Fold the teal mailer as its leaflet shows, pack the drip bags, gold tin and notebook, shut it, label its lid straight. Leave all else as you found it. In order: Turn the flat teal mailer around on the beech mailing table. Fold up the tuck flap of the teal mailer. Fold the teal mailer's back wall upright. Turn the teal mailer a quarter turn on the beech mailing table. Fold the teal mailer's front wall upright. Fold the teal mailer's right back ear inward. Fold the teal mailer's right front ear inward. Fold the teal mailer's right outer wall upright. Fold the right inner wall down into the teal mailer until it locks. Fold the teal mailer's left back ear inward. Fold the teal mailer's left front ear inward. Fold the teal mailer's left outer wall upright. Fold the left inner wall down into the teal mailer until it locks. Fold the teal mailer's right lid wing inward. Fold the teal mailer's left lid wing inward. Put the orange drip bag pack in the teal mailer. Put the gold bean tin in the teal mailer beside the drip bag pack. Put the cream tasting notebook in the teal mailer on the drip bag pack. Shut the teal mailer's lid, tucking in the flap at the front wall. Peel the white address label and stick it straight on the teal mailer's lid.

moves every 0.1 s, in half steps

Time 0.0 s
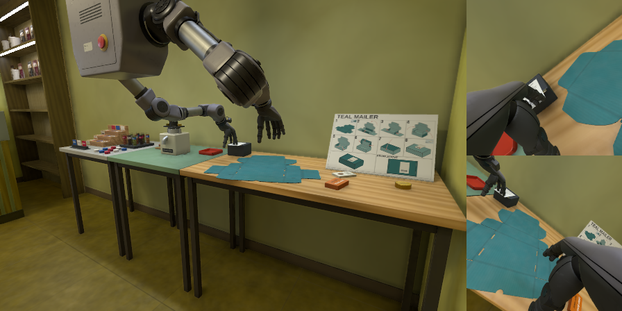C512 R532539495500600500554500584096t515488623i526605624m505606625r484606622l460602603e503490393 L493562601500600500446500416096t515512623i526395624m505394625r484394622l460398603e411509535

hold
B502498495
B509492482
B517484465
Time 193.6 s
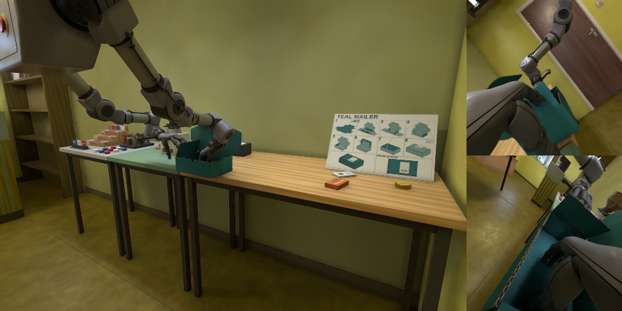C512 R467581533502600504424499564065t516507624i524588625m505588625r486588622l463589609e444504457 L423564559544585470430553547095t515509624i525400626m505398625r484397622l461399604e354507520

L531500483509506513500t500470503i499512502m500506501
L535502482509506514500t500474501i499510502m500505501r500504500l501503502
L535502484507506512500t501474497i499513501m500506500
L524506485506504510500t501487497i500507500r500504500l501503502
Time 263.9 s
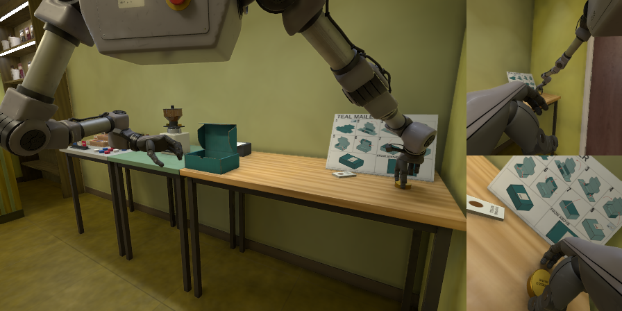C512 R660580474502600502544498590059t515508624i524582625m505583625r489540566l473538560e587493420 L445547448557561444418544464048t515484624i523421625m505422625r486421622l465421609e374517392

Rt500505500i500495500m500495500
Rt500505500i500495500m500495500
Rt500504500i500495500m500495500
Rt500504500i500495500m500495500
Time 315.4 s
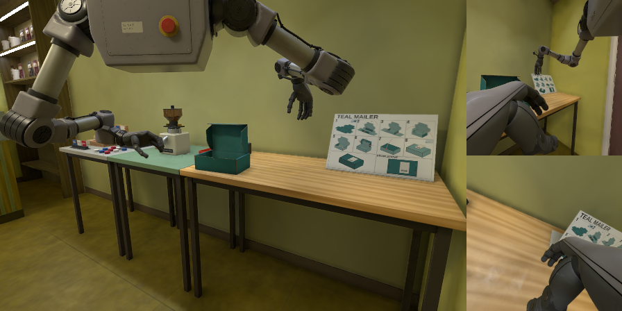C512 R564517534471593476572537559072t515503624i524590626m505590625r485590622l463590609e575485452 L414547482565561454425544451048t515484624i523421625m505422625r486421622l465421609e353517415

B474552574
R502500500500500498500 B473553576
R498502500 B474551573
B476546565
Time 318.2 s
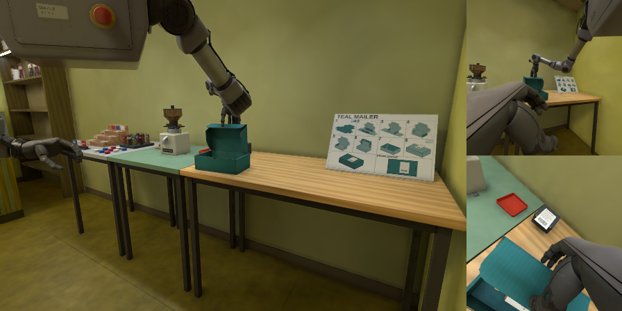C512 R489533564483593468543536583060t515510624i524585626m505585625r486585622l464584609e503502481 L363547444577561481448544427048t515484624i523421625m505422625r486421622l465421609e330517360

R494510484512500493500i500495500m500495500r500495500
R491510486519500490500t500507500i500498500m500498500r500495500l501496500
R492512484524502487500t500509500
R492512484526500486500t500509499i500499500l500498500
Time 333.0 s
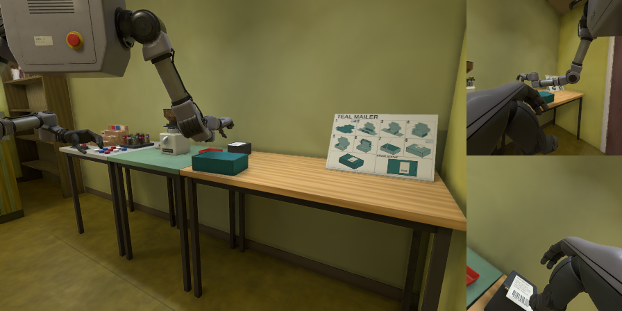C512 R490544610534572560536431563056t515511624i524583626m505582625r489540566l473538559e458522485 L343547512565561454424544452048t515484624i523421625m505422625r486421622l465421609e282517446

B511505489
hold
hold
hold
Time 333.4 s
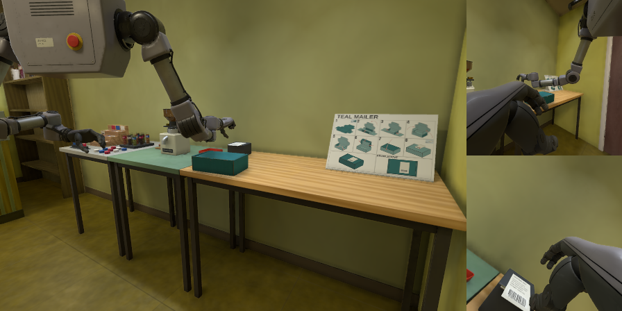C512 R492545610536572559537431562056t515511624i524583626m505582625r489540566l473538559e457522486 L343547515564561452423544453048t515484624i523421625m505422625r486421622l465421609e280517450

hold
hold
hold
R500504502m500499500
R501510502t500505500i500498500m500497500r500500499
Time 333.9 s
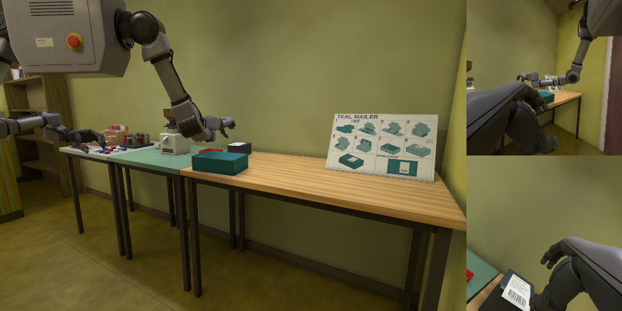C512 R492545610536572559537431562056t515511624i524583626m505582625r489540566l473538559e457522487 L343547515564561453423544453048t515484624i523421625m505422625r486421622l465421609e280517450

R503516505t500501500i500499500m500498500
R505522505t500504500i500496500m500496500
R503526507t500501500i500499500m500499500
R503528507t500506499i500497499m500497499r500500499l500500499
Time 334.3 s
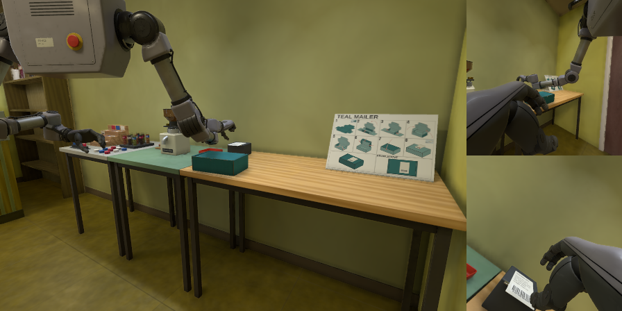C512 R493549611536572560537431562050t515515624i523580626m505579626r489540566l473538559e458521488 L343547515564561453423544453048t515484624i523421625m505422625r486421622l465421609e280517450

R504530509t500502500i500498500m500497500r500500501l500500501
R504530509t500504500i500495500m500495500l500500501
R504530509t500503500m500496500l500500501
R504530507t500504500i500495500m500495500
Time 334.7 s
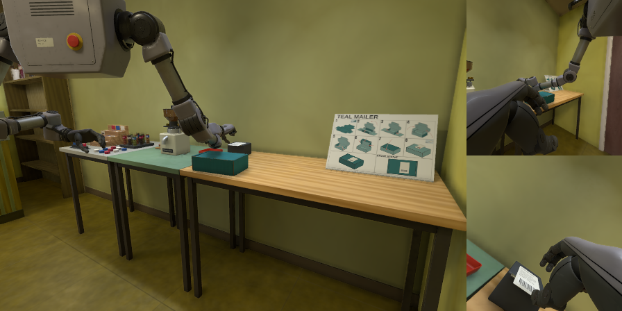C512 R493555613536572560537431562042t515519624i523576625m505574625r489540566l473538560e458520492 L343547515564561453423544453048t515484624i523421625m505422625r486421622l465421609e280517450

R506528508t500504500i500495500m500496500
R506526510t500503500i500495500m500496500
R509528514t500503500i500496500m500497500
R511528521i500499500r500500499
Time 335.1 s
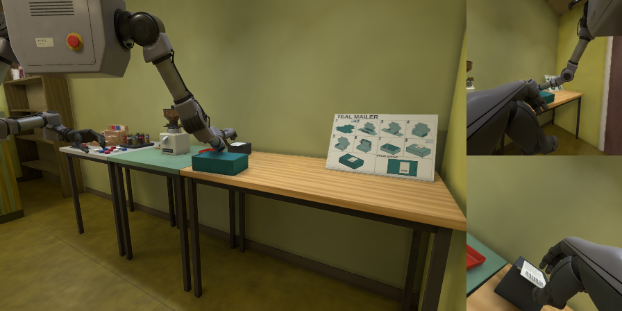C512 R495561615536572560537430562033t515522624i523570625m505570625r489540566l473538560e459519496 L343547515564561453423544453048t515484624i523421625m505422625r486421622l465421609e280517450

R516522526t500507499i500497499m500496499r500500498l500500498
R516516526t500501500i500498500m500499500r500499500l500500499
R515510524t500501500i500499500
R512504519t500503500i500498500m500498500r500500499
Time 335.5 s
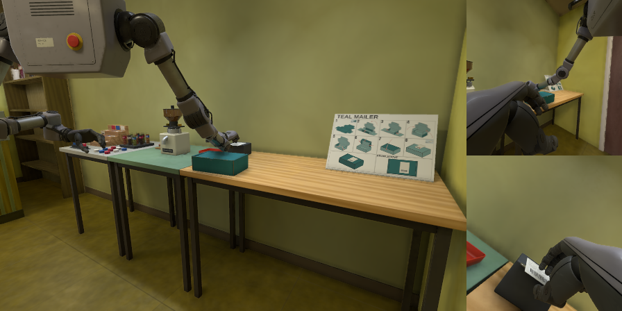C512 R498565621536572560537430562027t515526624i522568625m505568625r489540566l473538559e461515505 L343547515564561453423544453048t515484624i523421625m505422625r486421622l465421609e280517450

R509498514t500501500i500499500m500499500r500501500l500500501
R504494509t500502500
R501494502t500506499i500497500m500497499r500500499l500500499
R499494498t500501500i500498500m500498500r500500501l500500501
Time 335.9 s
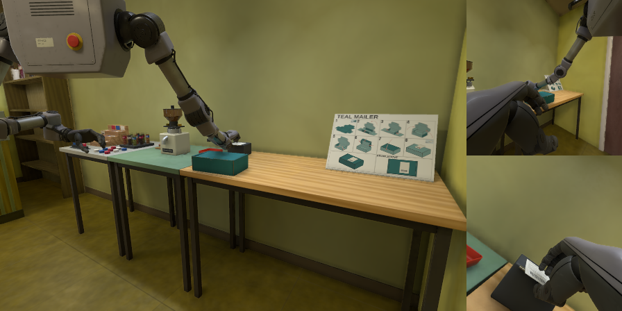C512 R499564623536572560537431562023t515528624i522567625m505566625r489540566l473538559e461513507 L343547515564561453423544453048t515484624i523421625m505422625r486421622l465421609e280517450

R499496496t500503500i500496500m500496500l500500501
R497496495t500502501i500496500m500497501r500500501l500500501
Rm500496500
R499496498t500503500i500496500m500496500
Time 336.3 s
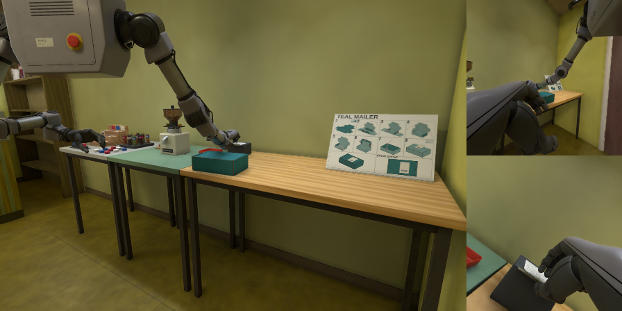C512 R499564622536572559537431562015t515532624i522562625m505562625r489540566l473537560e461514506 L343547515564561453423544453048t515484624i523421625m505422625r486421622l465421609e280517450

R499496498t500504500i500496500m500495500
R499496498t500505500i500496500m500496500
R497496497i500496500m500495500
Rt500504500i500496500m500495500
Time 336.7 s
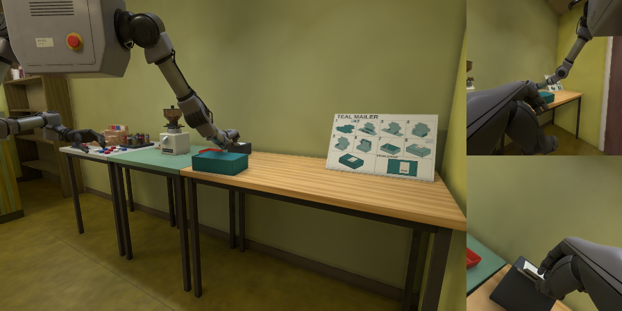C512 R498563622536572559537431562006t515536624i521558625m505556625r489540566l473538560e461515505 L343547515564561453423544453048t515484624i523421625m505422625r486421622l465421609e280517450

Rt500505500i500496500m500495500
Ri500495500m500496500
R500498500t500505500i500495500m500499500
Rt500503499i500499500m500498499
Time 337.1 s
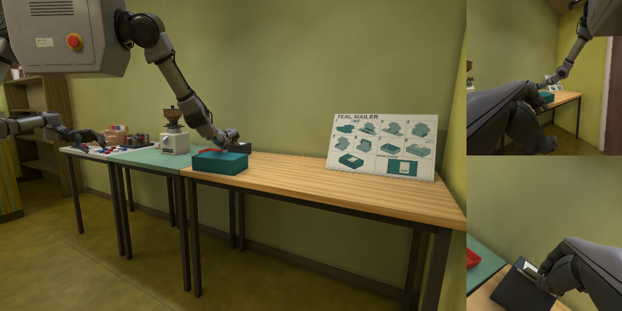C512 R498562621536572559537431562000t515539625i521553626m505553626r489540566l473538560e461515504 L343547515564561453423544453048t515484624i523421625m505422625r486421622l465421609e280517450

Rt501508497i500498499m500496498r500500498l500500498
Rt501511495i500496497m500494496r500500497
Rm500494497l500500497
Rt501512496i500494498m500493497r500500497
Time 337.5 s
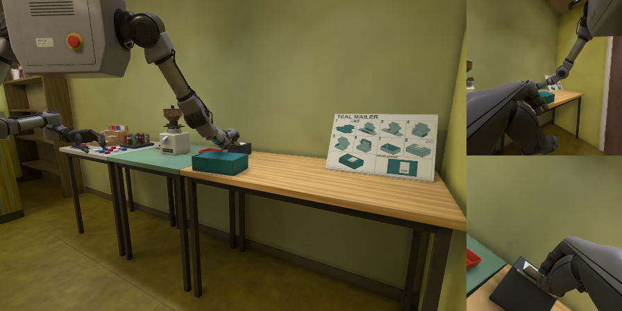C512 R498562622536572560537431562000t515541624i521553625m505553625r489540564l473538558e461515504 L343547515564561453423544453048t515484624i523421625m505422625r486421622l465421609e280517450

Rr500500497l500500498
R499500498t501511497l500500498
Rm500493497r500500497l500500498
Rl500500498
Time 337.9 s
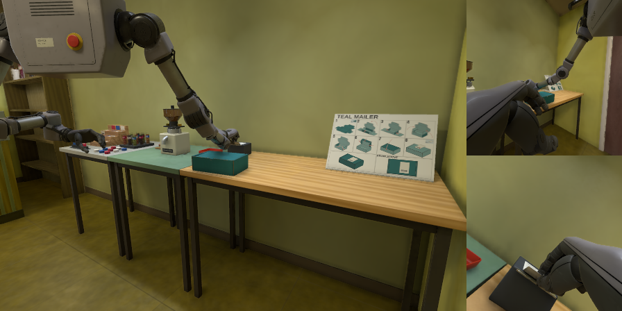C512 R498562621536572560537431562000t515541624i521553625m505553626r489540560l473538555e461515504 L343547515564561453423544453048t515484624i523421625m505422625r486421622l465421609e280517450

Rr500501497l500501498
hold
Rr500501498l500501498
R500498500
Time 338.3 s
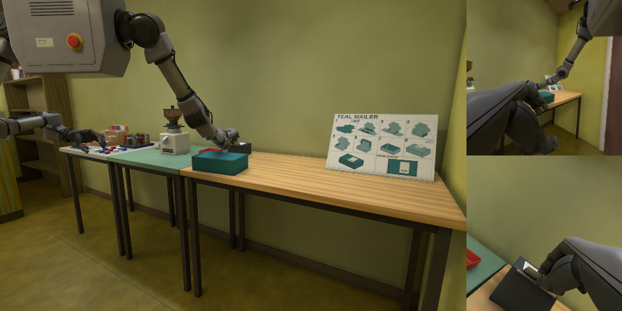C512 R498562621536572560537431562000t515541624i521553625m505553626r488541557l473539553e461515504 L343547515564561453423544453048t515484624i523421625m505422625r486421622l465421609e280517450

R502494500r500501498l500501498
R501488502
R503482503
R505474505
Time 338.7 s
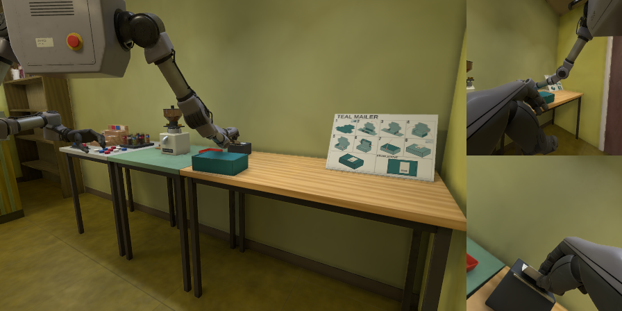C512 R499559622536572559537431562000t515541624i521553625m505552626r488542556l472539551e461515504 L343547515564561453423544453048t515484624i523421625m505422625r486421622l465421609e280517450

R506466508
R508464510
R507460514
R507454514502500500500
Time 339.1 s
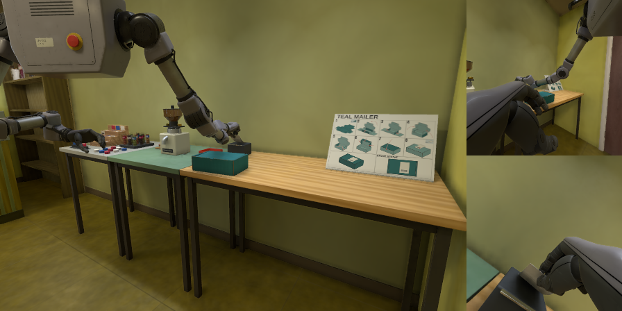C512 R500551625535572560537431562000t515541624i521553625m505552625r488542556l472539551e461515504 L343547515564561453423544453048t515484624i523421625m505422625r486421622l465421609e280517450

R507450512
R504450499
R496454481502500499500
R486466454
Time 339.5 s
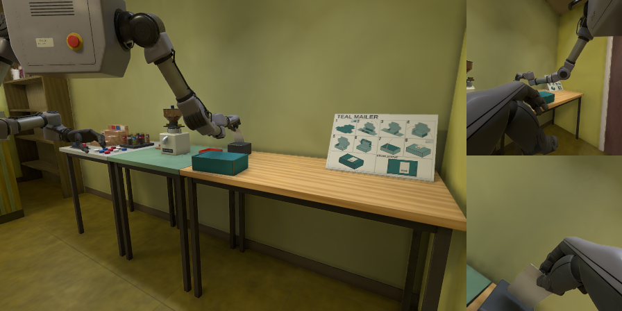C512 R500541623535571561537430561000t515541624i521553625m505552625r488542556l472539551e461516501 L343547515564561453423544453048t515484624i523421625m505422625r486421622l465421609e280517450

R478480427503500497500
R474492412505500497500
R472496401505500497500
R471498397505500497500
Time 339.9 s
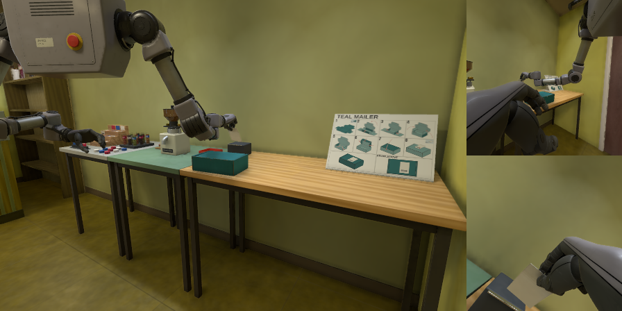C512 R495539604536569562535428559000t515541624i521553625m505552625r488542556l472539551e462521482 L343547515564561453423544453048t515484624i523421625m505422625r486421622l465421609e280517450

R471500397505500495500
R471500397507498496500
R471498398507498497500
R471500398505498497500
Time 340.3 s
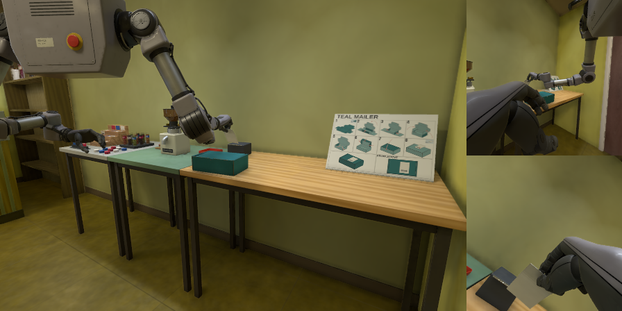C512 R489539582537566566533424557000t515541624i521553625m505552625r488542556l472539551e466519459 L343547515564561453423544453048t515484624i523421625m505422625r486421622l465421609e280517450

R471500398505500497500
R472500403505500497500
R472500409505498497500
R477502423505498497500
